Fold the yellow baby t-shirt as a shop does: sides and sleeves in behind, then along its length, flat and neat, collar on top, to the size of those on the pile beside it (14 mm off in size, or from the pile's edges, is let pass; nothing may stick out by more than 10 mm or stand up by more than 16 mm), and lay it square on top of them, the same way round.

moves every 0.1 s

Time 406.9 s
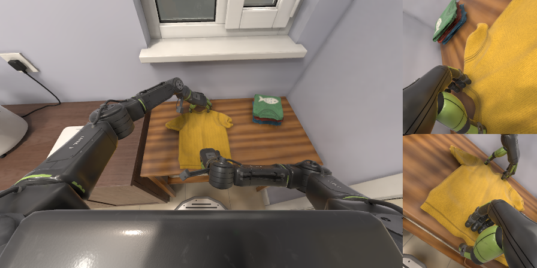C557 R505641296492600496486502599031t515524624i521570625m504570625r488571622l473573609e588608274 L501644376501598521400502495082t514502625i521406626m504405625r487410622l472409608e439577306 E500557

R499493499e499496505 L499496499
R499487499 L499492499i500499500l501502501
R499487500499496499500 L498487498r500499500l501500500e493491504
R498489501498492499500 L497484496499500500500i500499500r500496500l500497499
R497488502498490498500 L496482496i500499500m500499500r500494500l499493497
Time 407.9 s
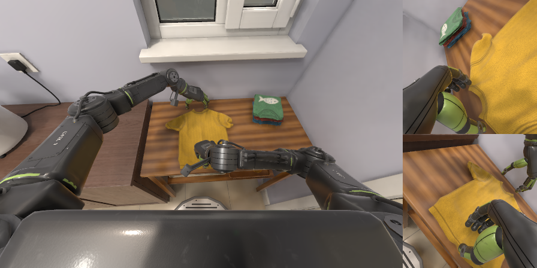C558 R502632298499600491457508590033t515523624i521571625m504571625r488572622l473574609e588600283 L496634373500598518400501495076t515499625i521408626m504408625r487407622l473409609e429571306 E500557

R491498502501484500500 L485496492498500499500t500497500i500503500m500504500
R489498502502484500500e502489510 L483496492497499499500t500497500i500504500m500505500r500504500l500501500
R488498502502483500500 L481496492t500500499i500499500m500501500r500504500
R487497501501483501500r500499500l500499500 L478497492498500499500t500496500i500502500m500501500r500505500l499501500
R485498501501483501500t500505500i500497500m500499500 L477497491498500499500t500497500i500504500m500505500l499499499
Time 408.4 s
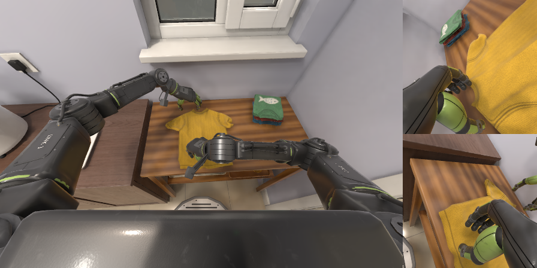C558 R497631299502600493431506572033t515523624i521571625m504571625r488572622l473573609e588595288 L486632369502599514400503494068t515494624i521411626m504411625r487414622l473416610e420571303 E500557

R484498501502482500500t500499500i501500500m501500500 L477497490498500499500t500495500r500505500l499499499
R485499502502482500500t500499500i501500500m500499500 L476497490497500499500t500496500i500504500m500505500l499497498e482497492
R485499501502483500500t500498500i500501500 L476498490t500496500i500504500m500505500r500505500l499497498
R486498501502483501500 L478498490498500500500t500496500i500504500m500505500l499497498
R487499501501483501500 L480499489497500499500t500496500i500505500m500505500r500505500l499503498
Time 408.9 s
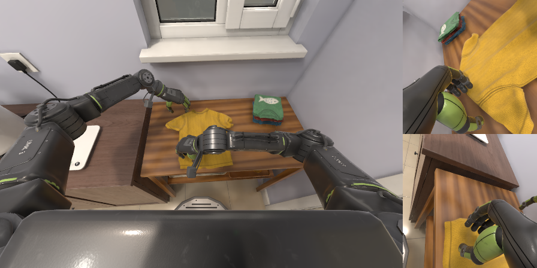C558 R488631301503600498411504545032t515523624i521570625m504570625r488571622l473573609e584591293 L473631364503599510400504493054t515488624i521418626m504420625r487420622l473418611e409570298 E500557

R487500501501483501500 L482499488497500499500t500496500i500505500m500504500l499492498
R487501501500483501500 L484500487497500500500t500496500i500505500m500505500r500505500
R488502501500484502500 L485501487497500500500t500496500i500505500
R489503501500484502500 L486503486497500500500t500496500i500505500m500505500r500504499
R491504501500485501500 L487504487497500500500t500496500i500505500
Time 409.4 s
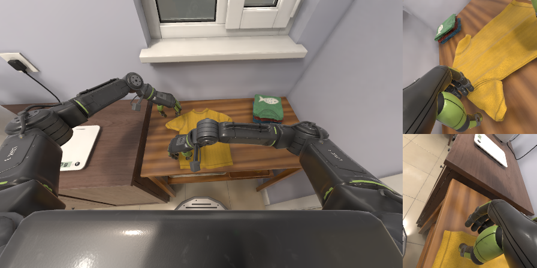C558 R481632302502600499401502515032t515523624i521570625m504570625r488571622l473573609e580587297 L464633357504600504400504493040t515482624i521426626m504427625r487427622l472410609e402570293 E500557

R493504500500486502500 L489505489497500500500t500496500i500504500m500503500r500503500
R495506499500489502500 L492506491t500496500
R497508499500492502500 L494507493t500497499i500503499m500502499
R498510499500493503500 L496510495499500500500t500498500i501500500m500501500l500503500
R500511499501495503500 L498511497t500495499i500503499m500502499l500516500e502502500
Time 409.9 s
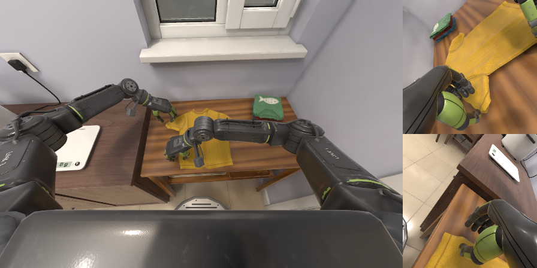C558 R478636302499600500400499496032t515523624i521570625m504570625r488571622l473573609e577587298 L460636353504600501400504493031t515477624i521431625m504430625r487430622l472410609e399572290 E500557

R501507499501498502500 L499507498t501490498i500505499m500503499l500516500
R501501499 Lt500501500i500499500m500499500
L501499499
Ll500501500
hold
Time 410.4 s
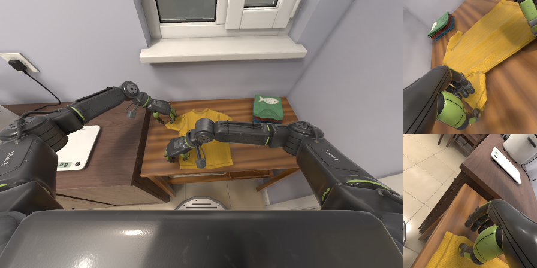C558 R478639302496600500400496493032t515523624i521570625m504570625r488571622l473573609e578588298 L459639353504600501400504493031t515476624i521430625m504430625r487430622l472427609e399572290 E500557

hold
L502498499
hold
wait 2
R501501499 L501501499
R501503499500499499500 L501503499
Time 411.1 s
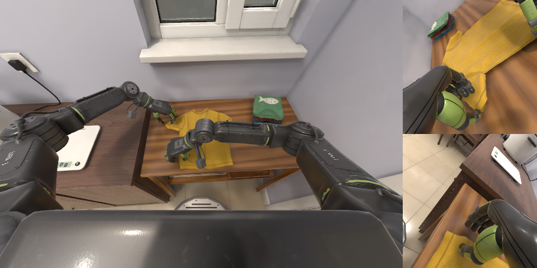C558 R478639302496600500400496493032t515523624i521570625m504570625r488571622l473573609e578588297 L459640353504600501400504493031t515476624i521430625m504430625r487430622l472427609e399573290 E500557

R501505499 L501505499500500499500
R500505500500500498500 L500506499
R500506500 L499506499500500499500
R501505499500500499500 L500506499501500499500
R501505499500500499500e498498502 L501505499501500499500
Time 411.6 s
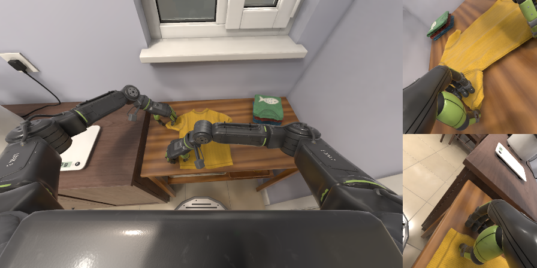C558 R478643302499600500400499492032t515523624i521570625m504570625r488571622l473573609e576589297 L459644353507600501400507493031t515476624i521430625m504430625r487430622l472427609e400575290 E500557

R501504499t500503500i500497500m500498500r500497500l500498500 L501504499r500503500l500504500
R502501500500500499500i500498500m500499500r500494500l500494500 Lt500496500i500501500m500501500r500505500l500506500
R503501499i500496500m500496500r500496500l500496500 L502500499i500504500m500504500r500503500l500504500
R503501499t500501500i500499500m500499500r500497500l500497500 Lt500496500
R503501499t500504500i500498500m500499500r500497500l500497500 L502499500i500501500m499500500r500502500l500502500
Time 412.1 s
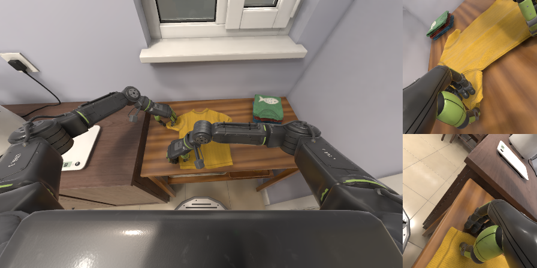C557 R478643302501600500400501492026t515526624i521567625m504567625r488565622l472568609e576588298 L459645353507600501401507493024t515473624i521434625m504433625r487434622l472432609e401576290 E500557

R504501500t500503500i500497500m500497500r500498500l500498500 L503499500t500492498i500503499m500501499r500504500l500503500
Rt500503500i500495500m500495500r500497500l500497500 L503499499t501487496i500506498m500503499
R503501499t500503500m500495500 L503499499t501488497i500506499
R503501499t500503501i500495500m500495500r500496500l500496500 Ll500501500
R504501499 L502499499i500502500m500502500r500501500l500502500
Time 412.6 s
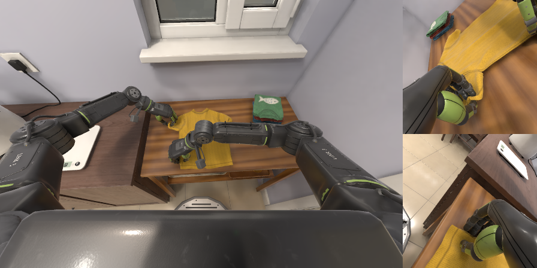C558 R479643302501600500400501492015t515531624i521560625m504560625r488561622l472563609e577588298 L460645353507600501400507493006t516459621i521440624m504436624r488438622l472435609e401576290 E500557

R504501499t500504500i500495500m500495500r500496500l500496500 L503499499t500497500i500502500m500502500r500502500l500503500
Rt500505500 Li500502500m500502500r500502500
R503501499i500495500m500495500r500494500l500495500 L503499500t500497500i500503500m500502500r500503500l501502500
R504501499t500505500i500495500m500495500r500494500l500495500 Lt500497499i500503499m500503500l501502500
Rt500505500i500494500m500495500r500494500l500495500 L502498499t500497499i500504499m500503500r500503500l500503500
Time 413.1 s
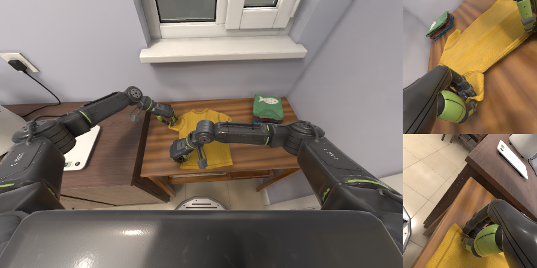C558 R481643303501600500400501492002t515536625i521554626m504554626r487553622l472556609e578588298 L461645353507600501400507493001t516457621i521442624m504440624r488441622l473439609e402576291 E500557

Rt500505500i500494499m500494500r500494499l500495500 Lt500496499
R502502499t500506500i500494499m500494500r500495499l500495500 L501499499m500502500r500502500
Rt500504499i500497499m500498499l501495500 Li499504499l500501500
Rt500511497i499493498m501496498 Lt500496499r500501500l500501500
Rt501517494i499490496m501495497 Li500505499m500501500r500501500l500502500
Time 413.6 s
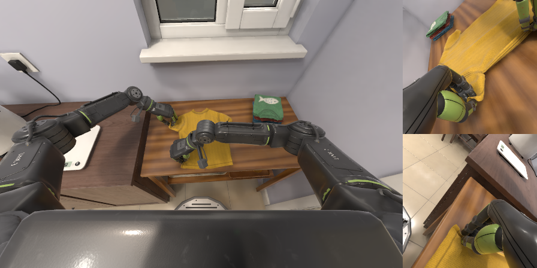C557 R481643303501600500400501492000t515537625i522551626m504550626r487547621l473549609e578588298 L462645353507600501400507493000t516456621i520442624m504442624r488444622l472442609e402576291 E500557

Rt501519493i498489495m501494497 Lt500495499m500502500r500501500
Ri498489496 Lt500495498i500506498r500502500
R501502499 Lt500494498l500501500
R501500499 L500496500i499507498m500502499
R500498499 L500492500r500501500
R500496500 L499489500
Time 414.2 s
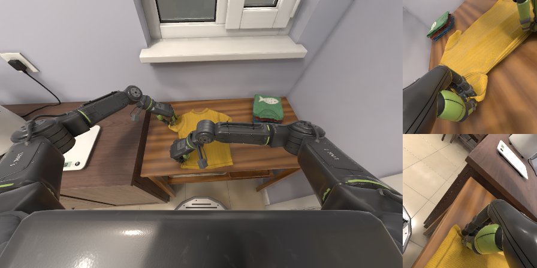C558 R481643302501600500400501492000t515538625i521550626m505549625r487547621l473549609e578588298 L461643353507600501400507493000t516456622i521442625m504444624r488446622l472444609e401576291 E500557

R500493499m500495498 L499488499l501501500
R500492499 L500487499t501493498
R499492499 L500486499
R499493499 L500487500m500502500r500501500
R499494499 L500490500i500508498l500501500
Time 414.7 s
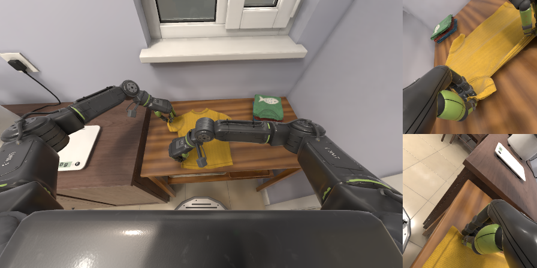C558 R480640302501600500400501492000t515538625i521550626m504549626r487547621l473549609e578586299 L461637354507600501401507493000t516456622i521442625m504444624r488447622l473445609e399573290 E500557

R500496499 L500494499t501493497
Lm500502499r500501500
L501498499t501492497m500503499l500501500
hold
R501499499
Li499508497
L502498499
R501498499 L505494499500500501500
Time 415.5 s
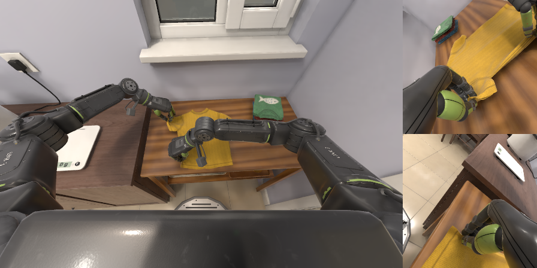C558 R480639302501600500400501492000t515538625i521550626m504549626r487547621l473549609e578586299 L461636354507600501401507493000t516457622i521443625m504445624r488448622l473446609e399572290 E500557

R502497500500500501500 L507490499500500503500t501491497
R503496500500500502500 L509488499500500504500e503489507
R503497499 L511488499500500504500i500508497
R502497499500500501500 L512487499500500504500r500501500
R502496499500500502500 L512488499499500505500
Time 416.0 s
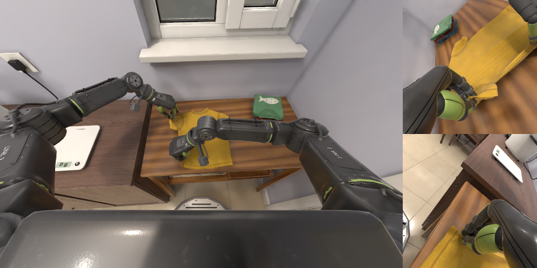C558 R481638303499600500400499492000t515538625i521550626m504549626r487547621l473549609e579586298 L465630354500600501400501493000t516456623i521442626m504445624r488448622l473446609e400567293 E500557

R503496499 L513489499499500505500
R505497499500500502500 L515489500500500504500
R505496499500500503500 L516490500500500504500
R506496499500500503500 L517491500500500503500
R507496499500500503500 L518491500500500503500
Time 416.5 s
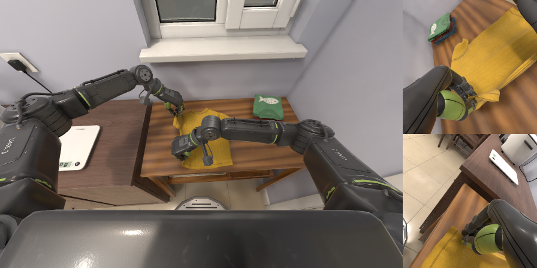C558 R482636303494600499401494492000t515538625i521550626m504549626r487547621l473549609e583586297 L472625354493600500401493493000t516456623i521443625m504445624r488449622l473446609e405564298 E500557

R507497500500500504500 L519492500500500503500
R507497499500500504500 L519494501500500503500
R508498499500500504500 L519496501500500503500
R508499499499500504500 L520498500500500503500e517494510
R508499499499500504500 L520500500500500503500
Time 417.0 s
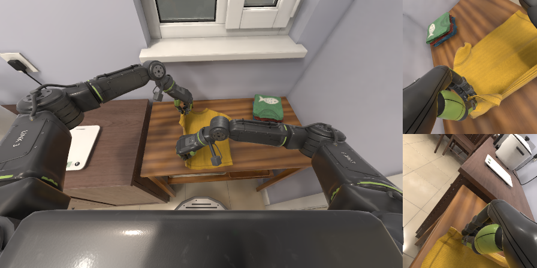C558 R486635303488599499401488492000t515538625i521550626m504549626r487547621l473549609e589586294 L481623355488599500401488493000t516456623i521443625m504445624r488449622l473446609e413561303 E500557

R507500499500500503500 L520502501500500503500
R507501500500500503500 L520505501500500503500
R507501500500500504500 L519506500500500503500
R507501500500500504500 L518507500500500503500
R507501499500500503500 L517508500500500502500
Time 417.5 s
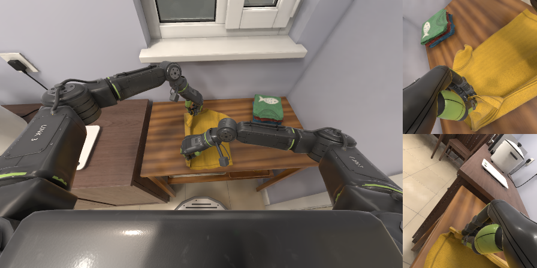C558 R489636303480598499402480492000t515538625i521550626m504549626r487547621l473549609e595587290 L493626356481598499402481493000t516457623i521443625m504445624r488449622l473446609e424562307 E500557

R506502499500500503500 L516508500500500502500
R505502499499500503500 L515508500500500502500
R505503500499500503500 L513508500500500502500
R505503500500500503500 L512509499500500502500
R504503499500500502500 L511509499501500502500
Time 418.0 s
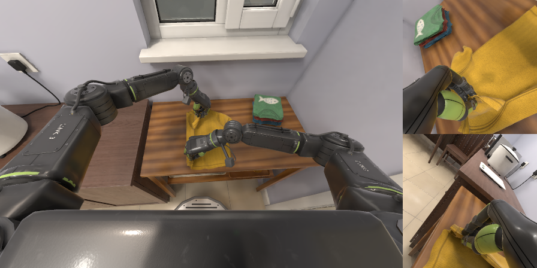C558 R492637303474597498404474492000t515538625i521550626m504549626r487547621l473549609e598588287 L500631356477597498403477493000t516457623i521443625m504445624r488449622l473446609e433564309 E500557

R504503499500500502500 L510510499501500502500
R503503499500500502500 L508510500500500502500
R503503499500500502500 L508509499500500502500
R503503500500500502500 L507508499
R502503500500500502500 L505508499500500501500
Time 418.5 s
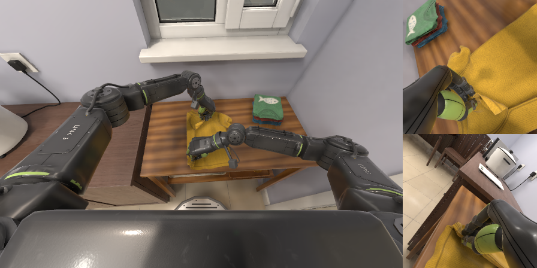C558 R494639303471596497405470492000t515538625i521550626m504549626r487547621l473549609e600589284 L505637356474596499404474493000t516457623i521443625m504445624r488449622l473446609e440566309 E500557

R501502499 L504506499500500501500
hold
L500500499
L499499499
hold
hold
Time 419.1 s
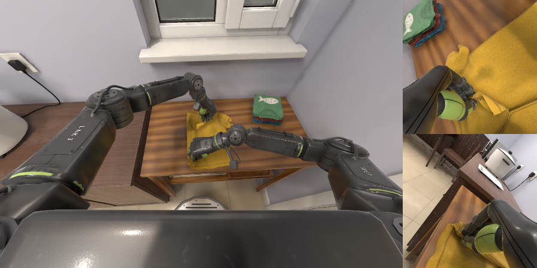C558 R494640303470595498405470492000t515538625i521550626m504549626r487547621l473549609e601590283 L506639356473596499404473493000t516457623i521443625m504445624r488449622l473446609e442568309 E500557

hold
R499500499 L498499499
hold
hold
R499499499
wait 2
R500499499 L500499499
R502499499 L502500499e505497501
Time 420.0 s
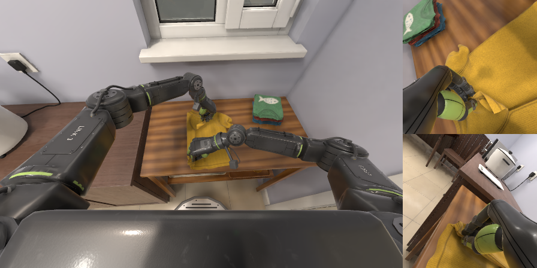C558 R494640303470595498405470492000t515538625i521550626m504549626r487547621l473549609e600590283 L506639356473596499404473493000t516457623i521443625m504445624r488449622l473446609e442568309 E500557

R503499499 L503501499
R504499499 L504501500
R503500499 L504502499
R502500499 L503501499
L501500499
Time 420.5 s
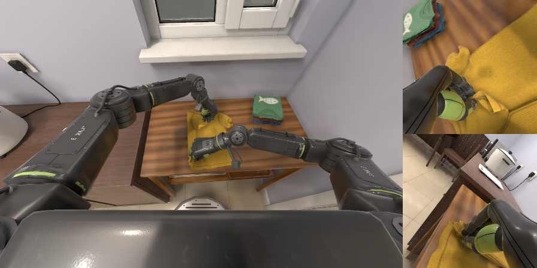C558 R496641303470595498405469492000t515538625i521550626m504549626r487547621l473549609e602590282 L508641357473596499404473493000t516457623i521443625m504445624r488449622l473446609e444568309 E500557

R500499499
hold
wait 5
R501499499500500498500t502517494i499490496m500496498l500501500 L501499499500500498500t501492497
R503499499500500495500t501511496i500495498m500500498r500503501l499504500 L503499500500500495500t500499499i500504499m500499500r500496500l499496500
R503499499501500494500t501499498i500507500m500509499r500508500l499510501 L504500500501500493500t499508501i500497500m500494501r500492500l500493500
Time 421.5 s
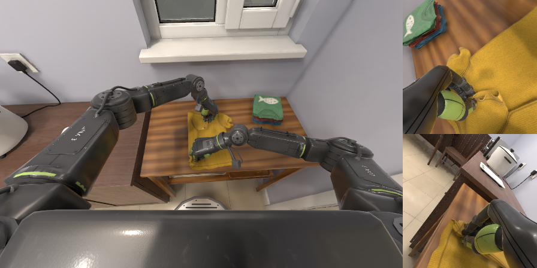C558 R497641303472596497404472492000t515538625i521551626m504549626r487547621l473549609e602589283 L509641357475597499403475493000t516457623i521443625m504445624r488449622l473446609e444568309 E500557

R503499499501500493500t500499500i500505500m500507500r500508500l499507500 L504500499501500492500t499511502i500495500m500493501r500489500l500491500
R503500500501500492500t500487500i499518500m500515500r500516500l500512500 L505500499500500492500t499519502i500488500m500488501r500486500l500488500
R504499500501500492500t500493501i500508500m500507501r500508500l500506500 L505499499501500491500t500509501i500495500m500495500r500494500l500493500
R504499499501500491500t500488500i500512499m500512500r500510500l500510500e496491510 L505499500501500490500t500509500i500493500m500492500r500492500l500491500
R504498500501500490500t500496500i500502500m500504500r500505500l501507500 L504500499501500490500t500503500m500496500r500496500l500495500
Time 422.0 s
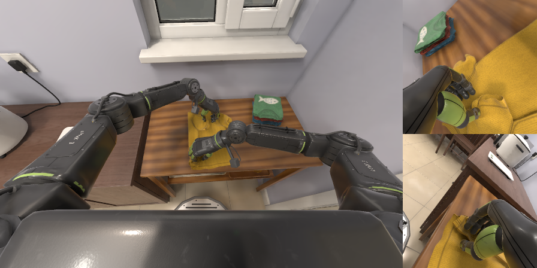C558 R500641304487599499401487492021t515529625i521565625m504565625r487564621l472564610e600585287 L513641357492600500401492493025t515474625i521433625m504433625r488433622l472431609e440573307 E500557

R504498500501500490500t500493500i500506500m500507500r500508500l501510500 L504500499501500489500t500504500i500495500m500496500r500495500l500495500
R504498500501500490500 L504500499501500488500m500498500
R505498499500500490500t500495500i500504500m500504500r500505500l500505500 L506499500501500490500
R506499499500500491500 L509499500501500492500
R510499500501500494500 L513499499500500493500
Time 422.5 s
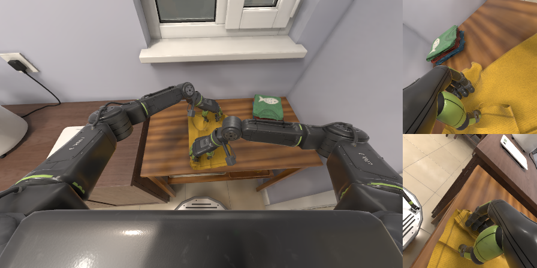C558 R504641304506600500400506492035t515522625i521572626m504572625r487573621l472575610e597582292 L517641357511599501401511493033t515477625i521429625m504429625r487428622l472426609e438579305 E500557

R513498500501500496500i500501500 L514499500500500495500t500501500m500499500r500499500l500499500
R513498500 L513498500501500497500
R510498500500500499500t500499500i500501500m500501500r500501500l500501500 L510496499t500502500i500499500m500498500r500498500l500498500
R508495500 L507493499500500501500m500499500r500499500
R506492500500500500500t500499500i500501500m500502500r500501500 L506490500500500502500t500502500i500498500m500499500r500499500l500498500
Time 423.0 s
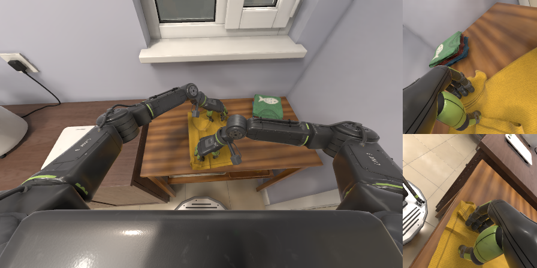C558 R510640304510600501401510492038t515520625i521573626m504573625r487574621l472576610e601579290 L524640358516599502401516493036t515479625i521428625m504427626r487427622l472425609e442580305 E500557

R505489499500500501500m500501500 L506488500500500502500r500499500
R504487499t500499500i500501500m500501500r500501500l500501500 L505486499500500502500t501502500i500498500m500498500r500498500
R503486500500500501500 L504484499500500502500e502487505
R502486500t500499500i500501500m500501500r500501500l500501500 L502484498500500502500i500499500l500499500
R501485499500500501500 L501483499t500501500
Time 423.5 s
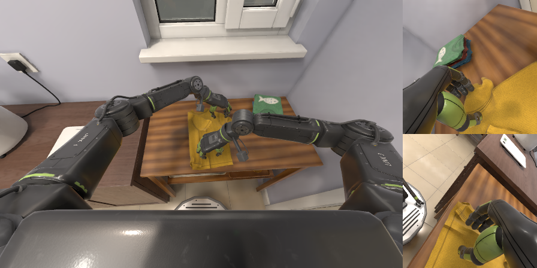C558 R513633305508600501401508492040t514519625i521574626m504575625r487575621l472577610e604576289 L526633358512599502401512493041t515481625i521425625m504425626r487425622l472423609e443574307 E500557

R500486499 L500485499500500501500
R500492499 L500491499
L499497499
hold
hold
R508497499 L493497498
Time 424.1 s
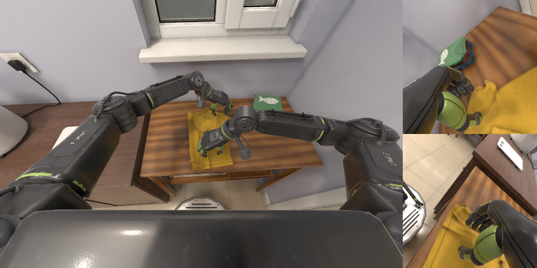C558 R513630305507600501401507492041t514519625i521575626m504575625r487575621l472577610e605574289 L527629358511599501401511493041t515481625i521425625m504425626r487425622l472423609e443572308 E500557

R518496500500500501500 L487495498500500501500t500499500
R523495500 L485493498
R525495500 L484494497i500501500m500501500r500501500l500501500
R526495502 L483495496
R525495503499500501500 L483495495500500501500t500498500
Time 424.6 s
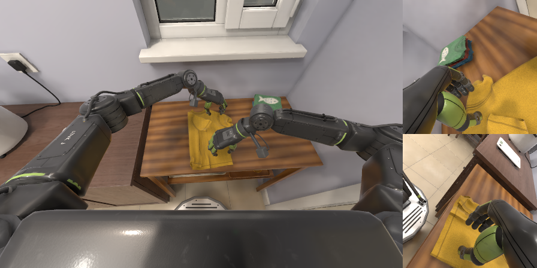C558 R525628305506600501401506492041t514519625i521575626m504575625r487575621l472577610e615571281 L519627357510600502401510493040t515481625i521426625m504426626r487425622l472423609e435571307 E500557

R525495503e516489485 L484495494t500499500
R525495504 L485495493t500498500i500501500m500501500r500501500l500501500
R524496504500500500500 L487496492499500501500t499500500e487494498
R522497505500500501500 L489496492t500499500r500501500
R519497506 L492497491500500501500i500501500m500501500
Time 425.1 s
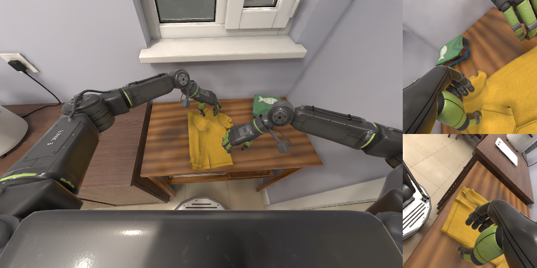C558 R539626308504600500400504492041t514519625i521575626m504575625r487575621l472577610e623566273 L512625354508600501401508493037t515479625i521427625m504427626r487426622l472424609e427569306 E500557

R516498508500500501500t501499500i500501500m500501500r500501500l500501500 L495498489500500501500t500499500r500501500l501501500
R514499513 L498498484500500501500i500501500m500501500
R513499519500500501500t500498500i500501500r500501500l500502500 L499499478500500501500t500498500r500501500l500502500
R512499526500500502500 L499500472500500501500t500499500i500501500m500501500r500501500l500501500
R511499532i500501500m500501500r500501500 L500501467t500499500r500501500l500501500
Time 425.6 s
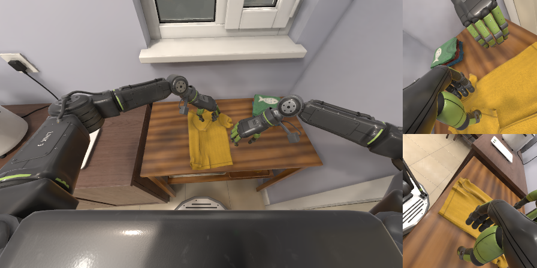C558 R547626318501600500400501492043t515518625i521576626m504576625r487576621l472579610e623566272 L510625344506600501400506493034t515477625i521428625m504428625r487428622l472426609e420568304 E500557

R510498535500500501500t500499500 L500501464500500501500i500501500m500501500r500501500e486495496
R508498536500500502500t500499500i500501500m500501500r500501500l500501500 L499502462t500499500r500501500l500501500e487495496
R506499534500500502500r500501500 L500501464i500501500m500501500r500501500e489497496
R504499532500500501500 L500501467500500501500
R502499527 L501502472
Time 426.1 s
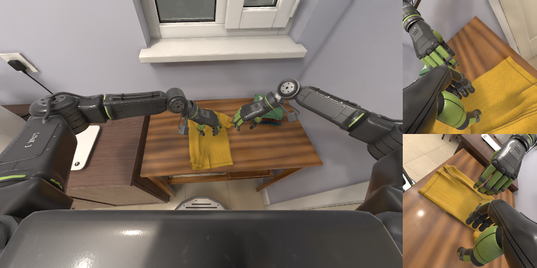C558 R551626337497600499400497492045t515517625i521577626m504577625r487578621l472580610e616568281 L511626325504600501400504493032t515477625i521430625m504429625r488429622l472427609e413566302 E500557

R500499523 L504503475
R499500521e486499515 L509505478
R499502519 L513506479
R499503518 L517507481
R498503516 L520508482
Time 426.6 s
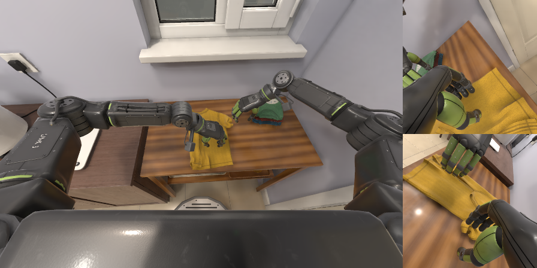C558 R551627349497600499400497492045t515517625i521577626m504577625r487578621l472580610e609569289 L516630313504600501400504493032t515477625i521430625m504430625r488429622l472427609e416569302 E500557

R497503515 L523508484
R497504514 L524508485
R497504511 L524508487
R497504510 L523508488
R496503509 L521508489
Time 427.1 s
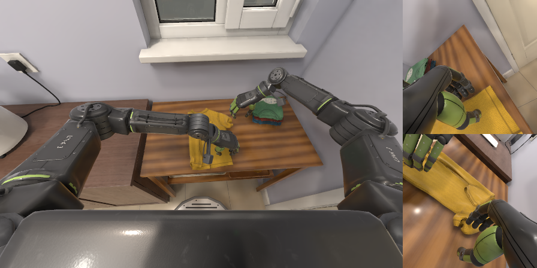C558 R550630357497600500400497492045t515517625i521577626m504577625r487578621l472580610e601570294 L530634306504600501400504493032t515477625i521430625m504430625r488429622l472427609e428576304 E500557

R496503507 L519507491
R497501504 L511503495
L503500498
hold
hold
R500499498
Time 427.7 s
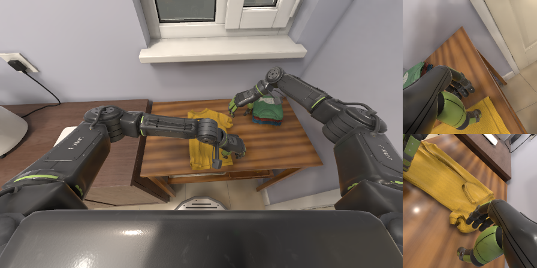C558 R549631359497600500400497492045t515517625i521577626m504577625r487578621l472580610e598571296 L535637303504600501400504493032t515477625i521430625m504430625r488429622l472427609e434578304 E500557

hold
R498500500500500501500t500501500m500499500r500499500l500499500 L499500499
R494503503 L500501498
R491505505t500504500i500498500r500498500l500498500 L500502498500500501500
R490505506500500501500t501508499i500495499m500498499 L500503498
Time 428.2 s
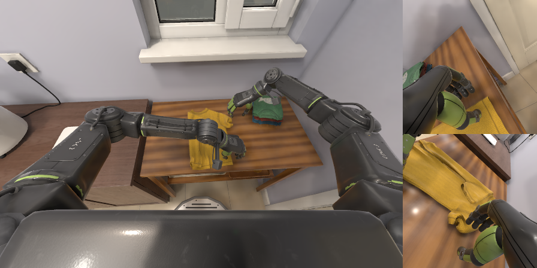C558 R547633361496600500400496492043t515518625i521577626m504576625r487577621l472579610e596572297 L535637303503600501400503493032t515477625i521430625m504430625r488429622l472427609e434579304 E500557

R490506507t500502500i500498500m500499500r500497500l500497500 L500503498
R490506506500500501500t500506499i500496500m500497500 L501503497500500501500
R491506505t499500500i499500500m500500501r500496500l500497500 L501504497
R493507504500500501500t500506499i500497499m500499499 L500504498500500501500
R494507503t500499500i500499500m500499500r500497500l500497500 L499504499e503498501
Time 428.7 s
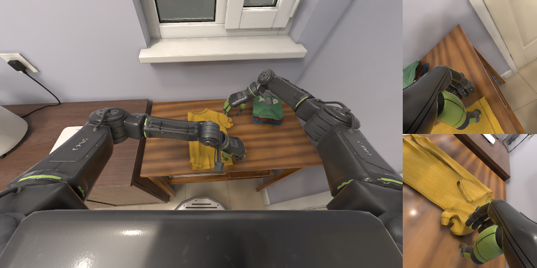C558 R543637364494600499401494492034t515524624i521572625m504574625r487572621l472575610e588574300 L536640302502600501400502493032t515477625i521430625m504430625r488429622l472427609e436580304 E500557

R495507501501500501500t500504500i500497500m500498500 L499504499500500501500
R497507500t500498501i500499501m500496501 L500504499
R499508499t500503500i500499500m500499500r500497500l500496500 L500505498
R499506499500500500500t500498500m500498500r501500500l501500500 L499504499
R499505498t500498500r500501500 L499503499
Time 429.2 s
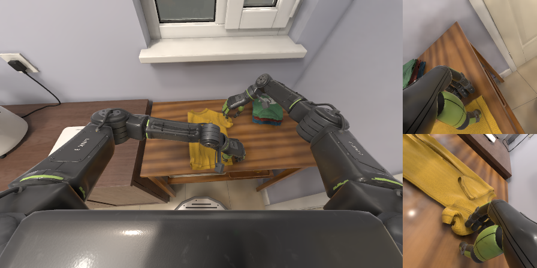C558 R542642365493600500401493492029t515526624i521570625m504571625r488569621l472571610e584576301 L536643302501600501400501493032t515477625i521430625m504430625r488429622l472427609e437581304 E500557

R499503498 L499502499
R499502499 L499501499
R499501499 L499501499
hold
hold
